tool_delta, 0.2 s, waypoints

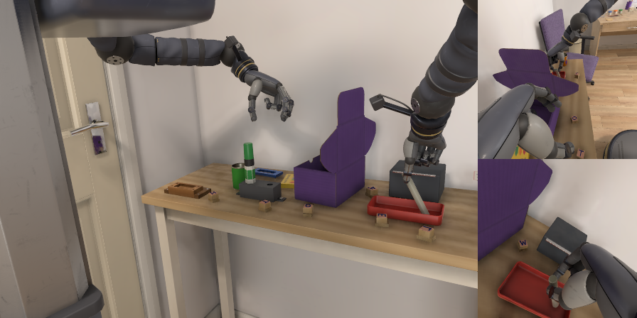R 372 289 809, -15 98 10, 54 0 84, 3, tips 16 34 124, 16 60 125, 7 45 63, -10 43 56, -22 42 51. L 66 146 939, -8 87 -49, -99 0 16, 60, tips 15 -9 124, 24 -84 125, 7 -84 125, -10 -40 66, -22 -39 59. Base. Camera 389, -2 26 96, 100 7 0

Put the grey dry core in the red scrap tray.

R528500549500500499497t499509497i501492497m500500500r500500500l501499501 L500500500500500500501t501501500i500500500m499500500r500500500l500500500 B500500500
